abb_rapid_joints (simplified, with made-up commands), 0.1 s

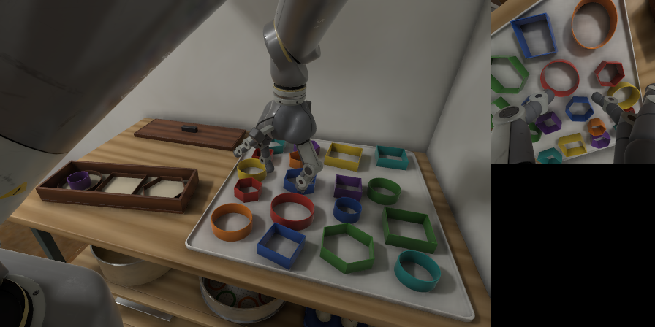R joints 78 49 68 110 -74 67 -59, 531 -231 108, 7 -1 -100, 56 83 3, 69, tips 0 -47 176, 30 124 157, 0 45 178, -30 123 159. Torso joints 749. Base. Camera 15 -272 458, 82 21 -53, 24 -97 -2
MoveAbsJ [77.6,49.2,68.1,110.1,-73.6,66.9,-58.9], v10, fine, tool0;
g_MoveTo 69.4;
Set_thumb [0.0,-47.3,175.9];
Set_index [30.3,124.5,157.2];
Set_middle [0.0,45.4,178.1];
Set_ring [-30.3,122.9,158.6];
Set_torso [748.8];
Set_base [0.0,0.0,0.0];

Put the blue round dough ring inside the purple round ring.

MoveAbsJ [77.6,51.3,64.8,103.1,-72.2,70.2,-66.8], v300, fine, tool0;
g_MoveTo 69.8;
Set_thumb [0.0,-47.7,175.9];
Set_index [30.3,123.5,157.8];
Set_middle [0.0,45.8,178.1];
Set_ring [-30.3,125.4,156.2];
Set_base [-0.1,0.0,0.0];
